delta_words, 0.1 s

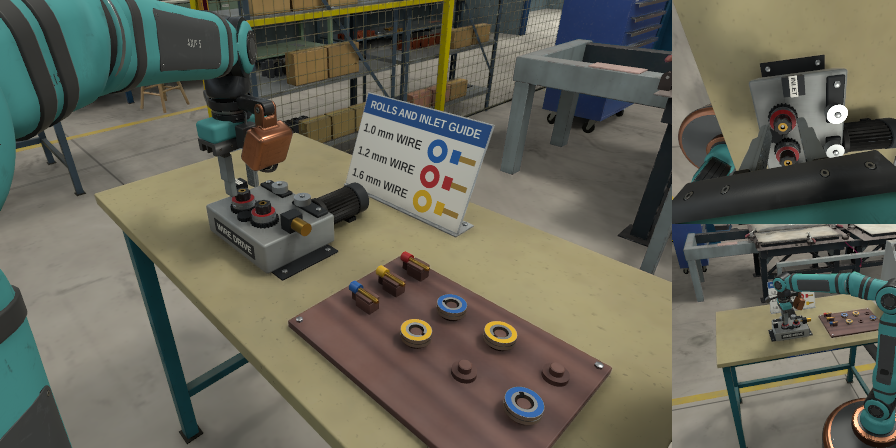R -170 347 732, 0 100 0, 68 0 74, 37. Camera 443, -1 51 86, 100 2 0

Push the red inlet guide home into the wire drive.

R right 19 up 20 near 10 tipaway 1 ccw 9 tipright 1 close 9
